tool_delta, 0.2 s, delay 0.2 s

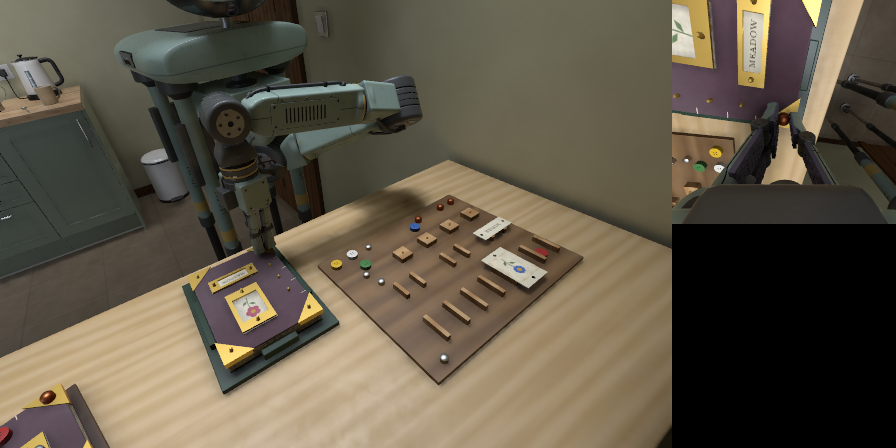R -191 404 528, 0 100 0, -67 0 75, 14. Base. Camera 1324, -6 58 81, 100 10 0

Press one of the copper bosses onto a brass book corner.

R500500512500500500487 B500500500
